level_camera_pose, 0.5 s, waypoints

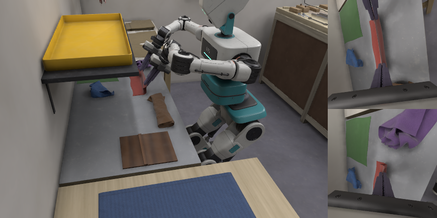R -129 698 1469, -52 82 -24, 81 56 17, 2. L -89 699 1291, -57 82 -1, 81 56 17, 2. Base. Camera 756, 1 56 83, 100 -1 0
R468675617448582476581556517002 L478675573443582499581556517002 B500500500

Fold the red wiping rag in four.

R476683619448581474580557517000 L485683574442582499580557517001
